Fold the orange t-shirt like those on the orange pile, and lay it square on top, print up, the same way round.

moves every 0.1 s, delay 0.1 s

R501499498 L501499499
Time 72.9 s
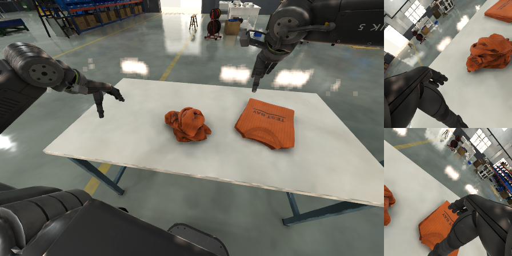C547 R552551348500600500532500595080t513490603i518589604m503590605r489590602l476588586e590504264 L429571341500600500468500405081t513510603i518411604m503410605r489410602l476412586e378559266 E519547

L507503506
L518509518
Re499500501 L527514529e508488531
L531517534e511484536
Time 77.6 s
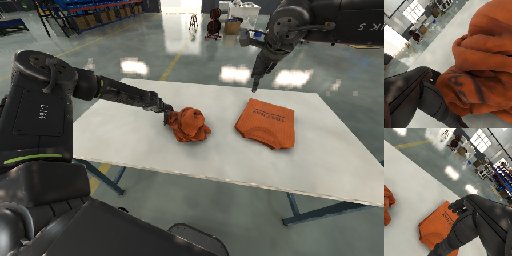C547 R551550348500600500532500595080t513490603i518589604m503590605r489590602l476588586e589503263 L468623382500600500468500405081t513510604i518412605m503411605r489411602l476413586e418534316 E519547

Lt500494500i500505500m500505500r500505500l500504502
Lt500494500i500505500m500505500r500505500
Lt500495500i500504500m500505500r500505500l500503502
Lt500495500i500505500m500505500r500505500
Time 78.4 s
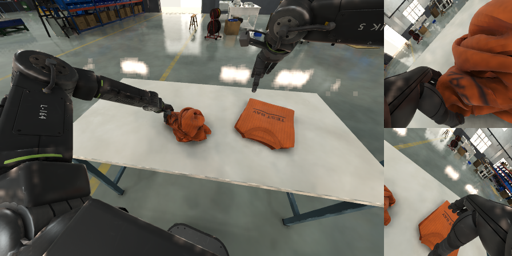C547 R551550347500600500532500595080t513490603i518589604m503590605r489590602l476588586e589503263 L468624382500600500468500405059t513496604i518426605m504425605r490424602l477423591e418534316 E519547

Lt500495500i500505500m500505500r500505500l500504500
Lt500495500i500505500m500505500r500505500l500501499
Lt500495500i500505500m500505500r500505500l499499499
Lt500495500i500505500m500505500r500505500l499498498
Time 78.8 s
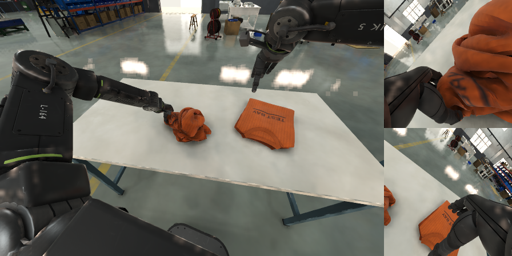C547 R551550347500600500532500595080t513490603i518589604m503590605r489590602l476588586e589503263 L468624382500600500468500405047t513491604i517431605m504431605r490431602l478432593e418534316 E519547

Lt500496500i500505500m500505500r500505500
Lt500496500i500505500m500505500r500505500
Lt500496500i500505500m500505500r500505500l500502499
Lt500496500i500505500m500505500r500505500l500505500
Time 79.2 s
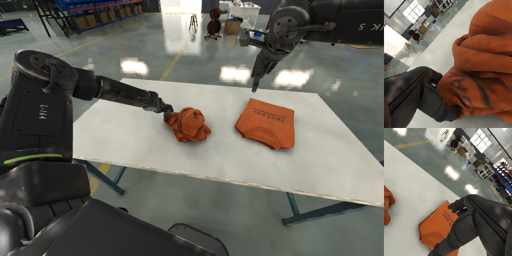C547 R551550347500600500532500595080t513490603i518589604m503590605r489590602l476588586e589503263 L468624382500600500468500405036t513486604i517437605m504437605r490437602l477430592e418534316 E519547

Lt500496500i500506500m500505500r500505500l500506500
Lt500496500i500506500m500505500r500505500l500506500
Lt500496500i500506500m500505500r500505500l500505500
Lt500496500i500506500m500505500r500505500l500505500
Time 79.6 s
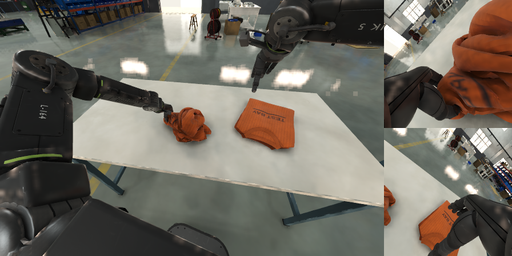C547 R551550347500600500532500595080t513490603i518589604m503590605r489590602l476588586e589503263 L468624382500600500468500405026t513482605i517443606m504443605r490443602l477437592e418534316 E519547

Lt500495500i500507500m500505500r500505500l500505500
Lt500495500i500507500m500505500r500505500l500505500
Lt500495500i500508499m500505500r500505500l500505500
Lt500494500i500508499m500505500r500505500l500505500
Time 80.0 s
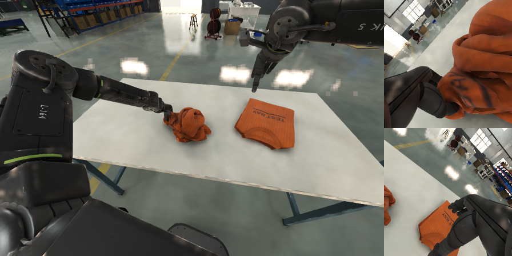C547 R551550347500600500532500595080t513490603i518589604m503590605r489590602l476588586e589503263 L468624382500600500468500405015t513477605i517450606m504449605r490449602l477443592e418534316 E519547

Lt500494500i500508499m500505500r500505500l500505500
Lt500493500i500507499m500506500r500505500l500505500
Lt500493500i500508498m500506500r500505500l500505500
Lt500491499m500506499r500505500l500505500
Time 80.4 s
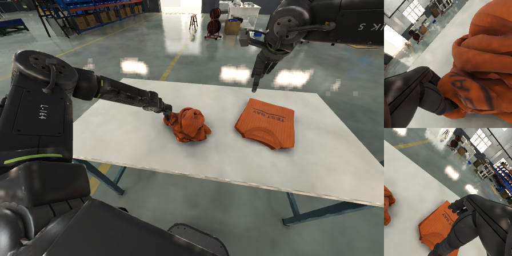C547 R551550347500600500532500595080t513490603i518589604m503590605r489590602l476588586e589503263 L468623382500600500468500405006t513474605i518455606m504455606r490455602l477449592e418534316 E519547

Lt500493498i500504499m500502499r500505500l500506500
Lt502477492i498512495m500506497l500508500
Lt504464483i497519491m501510494
Lt507457475i497524487m501513493
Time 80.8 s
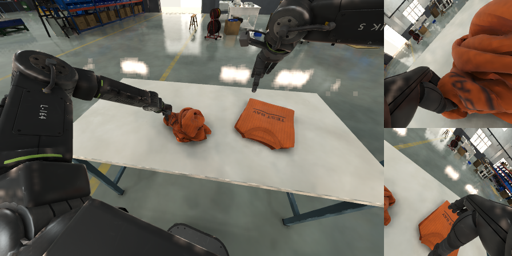C547 R551550347500600500532500595080t513490603i518589604m503590605r489590602l476588586e589503263 L468624382500600500468500405003t512472606i518457606m503457606r490461603l476456592e418534316 E519547

Lt507458475
hold
hold
hold
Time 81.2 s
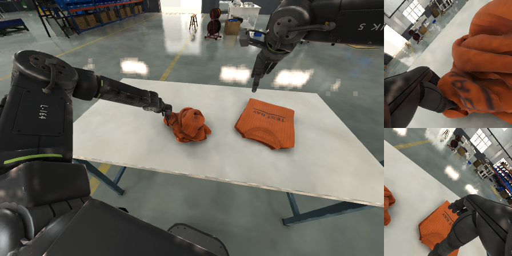C547 R551550347500600500532500595080t513490603i518589604m503590605r489590602l476588586e589503263 L468623382500600500468500405001t512470605i518457606m504457606r489461603l476460592e418534316 E519547

hold
L501486498501500499500
L501472497503500499500
L501462497504500499500
L501460497504500499500
L502461497504500499500
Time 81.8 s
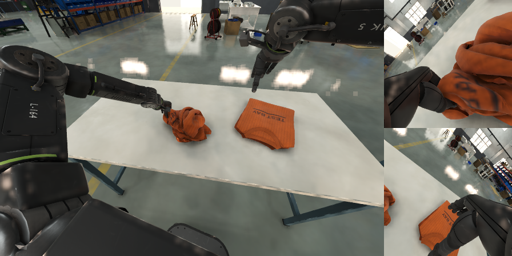C547 R551550347500600500532500595080t513490603i518589604m503590605r489590602l476588586e589503263 L468616382501600503468503405001t512470605i518457606m504457606r489461603l476460592e416531313 E519547

L502461497504500498500
L502461497504500498500
L502461497504500498500
L502460496504500499500
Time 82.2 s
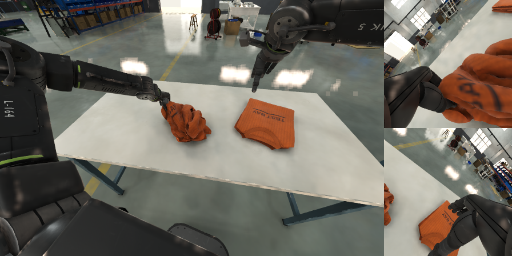C547 R551551348500600500532500595080t513490603i518589604m503590605r489590602l476588586e589503263 L468602382503600508468509406001t512470605i518457606m504457606r489461603l476460592e412525309 E519547

L502458496505500499500m501513492
L502455495506500498500
L502454494508500497500
L502452493509500497500
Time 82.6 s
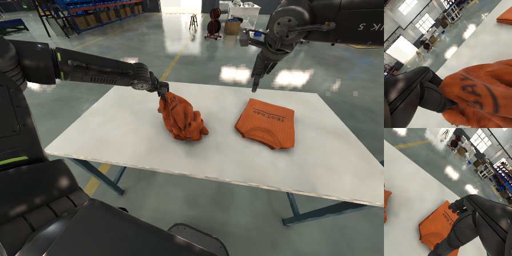C547 R551550348500600500532500595080t513490603i518589604m503590605r489590602l476588586e589503263 L469588381505599514468515406000t512470605i518457606m503457606r490461603l476460592e409520304 E519547

L502450493510500497500
L503449492510500496500
L503449492510500496500
L503449492511500496500
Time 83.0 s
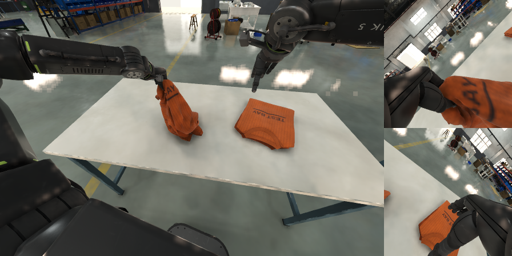C547 R552550348500600500532500595080t513490603i518589604m503590605r489590602l476588586e589504263 L470571379509596526469527409000t512470605i518457606m502457606r490462603l476460592e404517297 E519547

L503450492511500497500
L503450492510500497500
L503450492510500497500
L503449492510500496500e495497490
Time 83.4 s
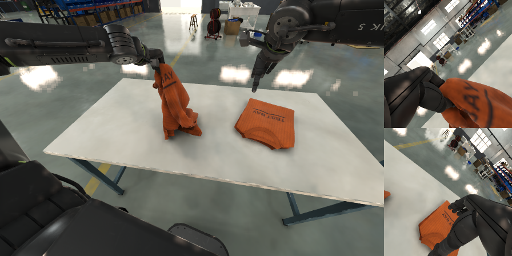C547 R552550348500600500532500595080t513490603i518589604m503590605r489590602l476588586e589504263 L471553378512592538471540413000t512470605i518456606m502457606r490462603l476460592e400515292 E519547

L503449492511500496500
L502449492511500496500
L502448492511500496500
L502448492510500497500
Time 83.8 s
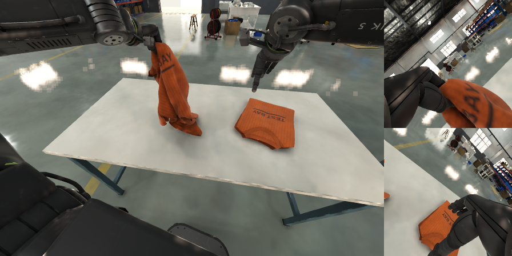C547 R552550348500600500532500595080t513490603i518589604m503590605r489590602l476588586e589503263 L471535376516586549473552419000t512469605i518456606m502457606r490462603l476460592e398514288 E519547

L502447492509500497500
L501446492508500497500
L501445492509500497500
L501445492509500497500
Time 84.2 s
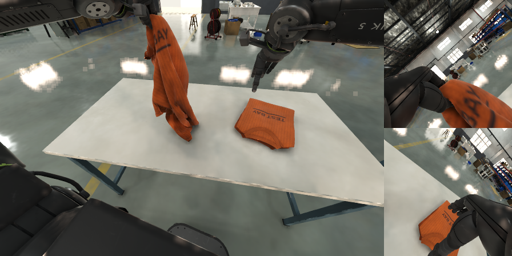C547 R552550348500600500532500595080t513490603i518589604m503590605r489590602l476588586e589503263 L472517374520579558475561425000t512469605i518456606m502457606r490462603l476460592e399510284 E519547

L500445492509500497500
L500445491509500497500
L500445491509500497500
L501445491509500497500
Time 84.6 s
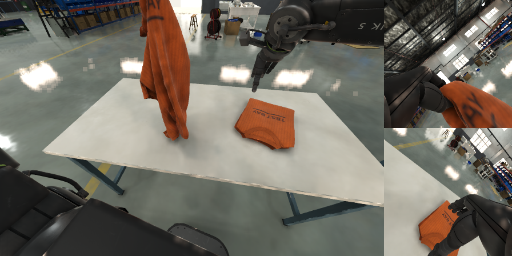C547 R552550348500600500532500595080t513490603i518589604m503590605r489590602l476588586e589503263 L472497372522572566477570432000t512469605i518456606m502457606r490462603l476460592e401505281 E519547

L501445492509500497500
L501445492509500497500
L500445492509500497500
L500445492509500497500
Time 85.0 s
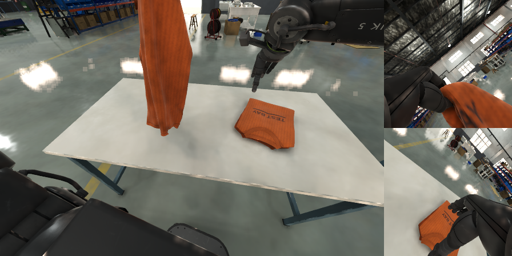C547 R552550348500600500532500595080t513490603i518589604m503590605r489590602l476588586e589503263 L472478370525564573479577440000t512469605i518456606m502457606r490462603l476460592e405500279 E519547

L500445492509500497500
L501445492509500497500
L501449492509500497500
L501464493
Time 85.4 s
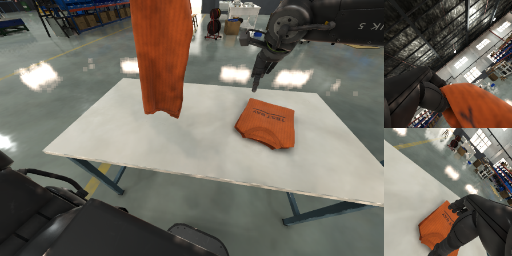C547 R552550348500600500532500595080t513490603i518589604m503590605r489590602l476588586e589503263 L472458368527555579482583448000t512469605i518456606m502457606r490462603l476460592e410495278 E519547

hold
L500494498502499499500
hold
hold
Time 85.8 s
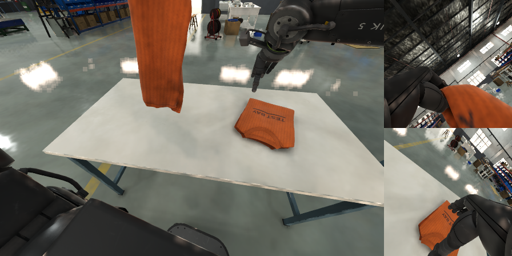C547 R552550348500600500532500595080t513490603i518589604m503590605r489590602l476588586e589503264 L472449367527551582483586452000t512469605i518456606m502457606r490462603l476460592e413492278 E519547

hold
hold
hold
L501499497
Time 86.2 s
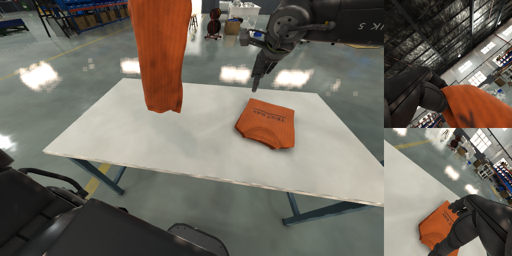C547 R552550348500600500532500595080t513490603i518589604m503590605r489590602l476588586e589503263 L472449367527550582484587453000t512469605i518456606m502457606r490462603l476460592e413492277 E519547

hold
L501499497
hold
hold
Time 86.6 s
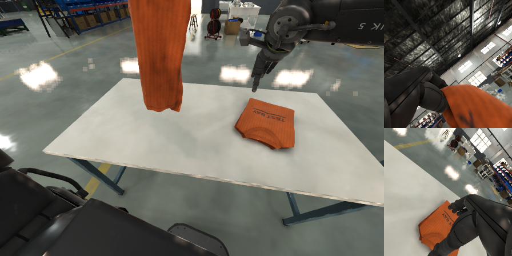C547 R552550348500600500532500595080t513490603i518589604m503590605r489590602l476588586e589503263 L472449367527550582484587453000t512469605i518456606m502457606r490462603l476460592e413492277 E519547

hold
hold
hold
hold
